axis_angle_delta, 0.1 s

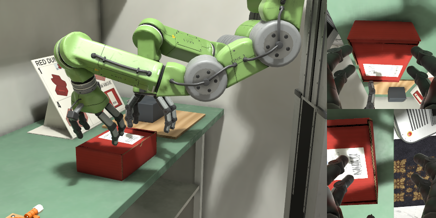R 381 -7 125, -2 1 -100, -91 41 2, 102, tips 19 -59 147, 18 58 147, -18 59 147, -18 -57 147. L 511 88 127, -14 -38 -92, 93 -38 1, 90, tips 18 53 147, 18 -53 147, -18 -53 146, -18 53 147. Base. Camera 321 1144 489, 2 -96 -27, -100 -2 1

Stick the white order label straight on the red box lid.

right position: -1.7 -4.2 2.4; rotation: -0.42 -0.90 0.08 6.4; gripper: 11.1; thumb: 0.0 -0.5 0.0; index: 0.0 0.5 0.0; middle: 0.0 0.5 0.0; ring: 0.0 -0.5 0.0
left position: -0.4 4.2 2.3; rotation: 0.40 -0.88 0.26 5.7; gripper: 9.1; thumb: 0.0 0.0 0.0; index: 0.0 0.0 -0.1; middle: 0.0 0.1 0.0; ring: 0.0 0.0 0.0
base: 0.0 0.0 0.0
